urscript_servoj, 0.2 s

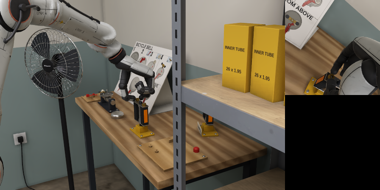R joints -16 22 89 -48 51 47, 735 118 119, 0 0 -100, 91 -42 0, 5, tips 25 47 154, 26 82 157, 9 64 105, -14 58 94, -30 57 84. Torso joints 441. Camera -137 -647 506, 73 62 -30, 64 -77 -4
servoj([-0.2751, 0.3827, 1.5618, -0.8323, 0.8967, 0.8180])
rq_move(246)
set_thumb([0.025, 0.047, 0.154])
set_index([0.026, 0.082, 0.157])
set_middle([0.009, 0.064, 0.105])
set_ring([-0.014, 0.058, 0.094])
set_little([-0.030, 0.057, 0.084])
set_torso([0.441])

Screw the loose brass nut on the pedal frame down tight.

servoj([-0.2755, 0.3823, 1.5625, -0.8340, 0.8954, 0.8199])
rq_move(241)
set_thumb([0.018, 0.046, 0.154])
set_index([0.032, 0.083, 0.157])
